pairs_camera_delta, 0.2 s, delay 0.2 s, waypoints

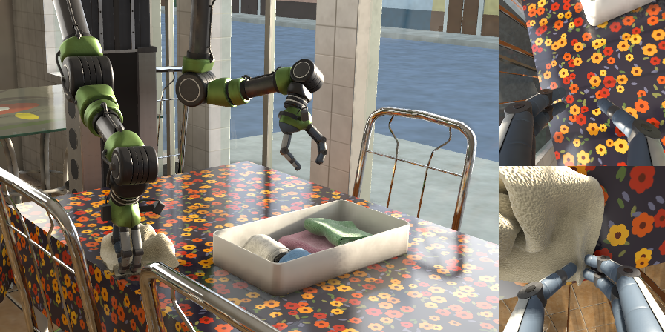R -254 203 1501, 0 97 23, 50 19 -84, 8, tips 0 -16 146, 12 12 147, -12 7 148. L 158 -13 1960, 30 95 -7, -94 28 -21, 46, tips 0 32 145, 12 -31 147, -12 -31 147. Base. Camera 1391, 2 -96 -26

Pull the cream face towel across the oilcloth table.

R: position x=-1 y=+4 z=+3 rotation rx=-0.2 ry=+0.4 rz=-0.3 grip=-8 thumb thumb_x=+0 thumb_y=+16 thumb_z=-7 index index_x=+0 index_y=-13 index_z=-5 middle middle_x=+0 middle_y=-12 middle_z=-7 | L: position x=-1 y=+0 z=-1 rotation rx=+0.0 ry=-0.1 rz=-0.1 grip=-1 index index_x=+0 index_y=+0 index_z=+0 middle middle_x=+0 middle_y=+0 middle_z=-1 | base forward=+0 left=+0 turn_left=+0.0
